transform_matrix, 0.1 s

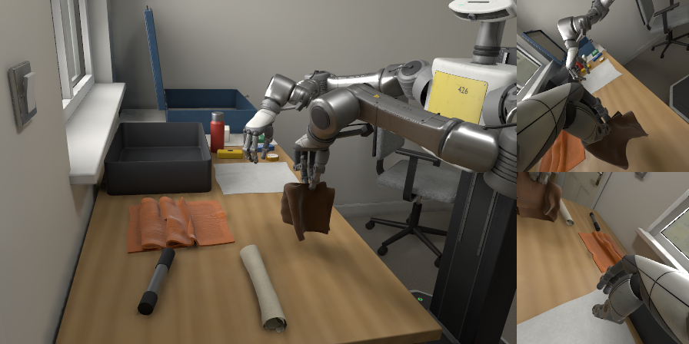R 624 -218 113, 0 0 -100, 83 56 0, 29, tips 15 28 134, 25 73 135, 7 73 135, -11 43 71. L 583 127 163, 0 0 -100, -2 100 0, 0, tips 17 -44 133, 26 -60 135, 7 -60 134, -11 -47 60. Base. Camera 953 1004 551, -24 -90 -36, -97 24 5
right matrix: -0.561 0.828 0.000 0.624 0.828 0.561 0.002 -0.218 0.001 0.001 -1.000 0.113; gripper: 0.029; thumb: 0.015 0.028 0.134; index: 0.025 0.073 0.135; middle: 0.007 0.073 0.135; ring: -0.011 0.043 0.071
left matrix: -1.000 -0.021 -0.001 0.583 -0.021 1.000 -0.004 0.127 0.001 -0.004 -1.000 0.163; gripper: 0.000; thumb: 0.017 -0.044 0.133; index: 0.026 -0.060 0.135; middle: 0.007 -0.060 0.134; ring: -0.011 -0.047 0.060
base: 0.000 0.000 0.000

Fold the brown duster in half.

right matrix: -0.561 0.828 0.000 0.624 0.828 0.561 0.001 -0.218 0.001 0.001 -1.000 0.113; thumb: 0.015 0.029 0.134; index: 0.026 0.073 0.135; ring: -0.011 0.044 0.071
left matrix: -1.000 -0.012 -0.001 0.579 -0.012 1.000 0.005 0.152 0.000 0.005 -1.000 0.163; thumb: 0.020 -0.065 0.124; index: 0.023 -0.049 0.131; middle: 0.006 -0.050 0.129
